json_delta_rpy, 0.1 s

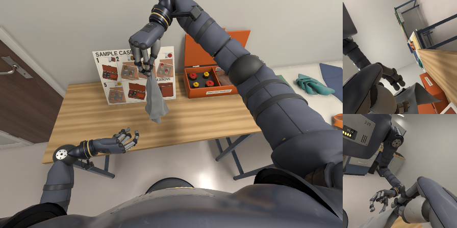R 470 21 1234, -34 20 -92, -63 67 38, 0, tips 15 44 124, 25 47 125, 6 48 125, -10 43 56, -22 42 51. L 365 121 1019, 75 -61 -24, 61 79 -10, 28, tips 15 -25 124, 24 -69 125, 6 -68 125, -10 -40 66, -22 -39 59. Base. Head -8 58. Camera 119 -10 1526, 52 -7 -85, -14 -99 0

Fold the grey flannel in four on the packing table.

{"right": {"position": {"x": -0.6, "y": -0.5, "z": -0.3}, "rotation": {"roll": -0.1, "pitch": 0.5, "yaw": 0.5}}, "left": {"position": {"x": -1.6, "y": -2.6, "z": 0.4}, "rotation": {"roll": 0.8, "pitch": -1.3, "yaw": -0.6}}}
